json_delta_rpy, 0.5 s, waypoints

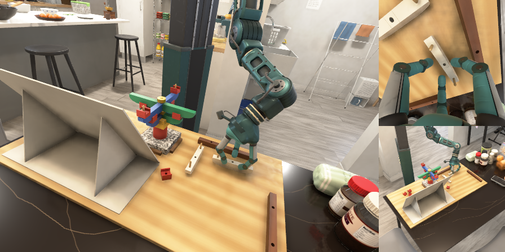R 318 -242 54, 0 0 -100, 61 79 0, 43, tips 0 -29 152, 26 15 152, -25 15 153. Base. Camera 469 -698 444, -51 67 -54, 74 66 12

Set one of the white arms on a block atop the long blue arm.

{"arm": {"position": {"x": -1.2, "y": 2.4, "z": -17.0}, "rotation": {"roll": -0.1, "pitch": -0.1, "yaw": 0.0}, "thumb": {"thumb_x": 0.0, "thumb_y": 0.7, "thumb_z": -0.5}, "index": {"index_x": 0.3, "index_y": -0.4, "index_z": -0.1}, "middle": {"middle_x": 0.1, "middle_y": -0.1, "middle_z": 0.0}}, "base": {"forward": -0.1, "left": 0.0, "turn_left": 0.0}}
